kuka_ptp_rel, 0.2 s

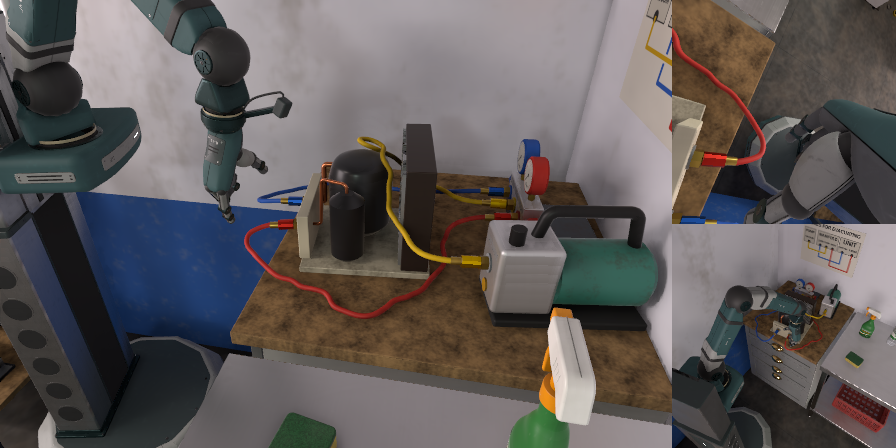R joints 32 24 105 61 91, 459 -211 359, 21 58 -79, -52 -62 -59, 60, tips 15 -4 125, 15 99 125, 6 44 75. Torso joints 680. Base. Camera 612 -918 735, 0 85 -53, 100 -1 -2

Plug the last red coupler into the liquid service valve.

PTP_REL {A1 0.35, A2 -9.11, A3 9.14, A4 -6.84, A5 -4.14}
GRIP(71.2)
